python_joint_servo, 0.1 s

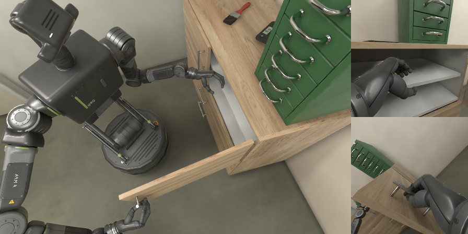R joints 83 56 -119 76 -147 -60 -58, 499 -207 47, -27 96 -6, 96 27 0, 0, tips 15 49 121, 24 52 126, 4 48 124, -12 51 120, -29 57 110. L joints -6 3 37 122 44 -29 11, 448 434 51, 80 -17 -58, -52 -69 -51, 43, tips 15 -18 124, 21 -76 125, 4 -76 125, -12 -77 122, -28 -79 110. Torso joints 141. Camera 694 -83 830, -37 29 -88, 78 61 -12
right.servo_j([1.441, 0.982, -2.079, 1.322, -2.563, -1.044, -1.016])
right.gripper.move(0.000)
right.move_thumb(0.015, 0.049, 0.121)
right.move_index(0.024, 0.052, 0.126)
right.move_middle(0.004, 0.048, 0.124)
right.move_ring(-0.012, 0.051, 0.120)
right.move_little(-0.029, 0.057, 0.110)
left.servo_j([-0.107, 0.045, 0.647, 2.123, 0.768, -0.511, 0.192])
left.gripper.move(0.043)
left.move_thumb(0.015, -0.018, 0.124)
left.move_index(0.021, -0.076, 0.125)
left.move_middle(0.004, -0.076, 0.125)
left.move_ring(-0.012, -0.077, 0.122)
left.move_little(-0.028, -0.079, 0.110)
torso.move(0.141)

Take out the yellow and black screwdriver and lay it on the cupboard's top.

right.servo_j([1.441, 0.998, -2.082, 1.328, -2.563, -1.037, -1.022])
right.move_thumb(0.018, 0.067, 0.111)
right.move_index(0.019, 0.034, 0.118)
right.move_middle(0.005, 0.043, 0.121)
right.move_ring(-0.012, 0.050, 0.120)
right.move_little(-0.028, 0.052, 0.109)
left.servo_j([-0.051, 0.085, 0.636, 2.055, 0.694, -0.486, 0.257])
left.gripper.move(0.044)
left.move_thumb(0.015, -0.017, 0.124)
left.move_middle(0.004, -0.075, 0.125)
left.move_little(-0.027, -0.079, 0.110)
